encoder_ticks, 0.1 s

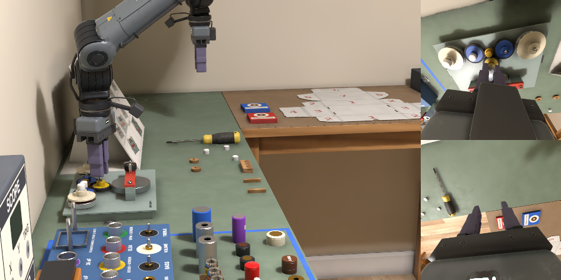R joints 38 57 -106 123 -43 -53 -44, 144 -229 182, 0 0 -100, 1 -100 0, 46. L joints 21 38 -45 59 -52 -33 57, 403 379 69, 0 0 -100, -34 -94 0, 14. Torso joints 718. Base. Camera 267 1793 526, -7 -96 -27, -100 8 -2
2476,2692,843,3443,1559,1443,1542,46,2286,2481,1536,2714,1458,1670,2700,14,718,0,0,2048

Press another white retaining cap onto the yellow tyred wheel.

2476,2692,843,3444,1559,1443,1542,46,2285,2480,1535,2713,1459,1669,2700,0,718,0,0,2048
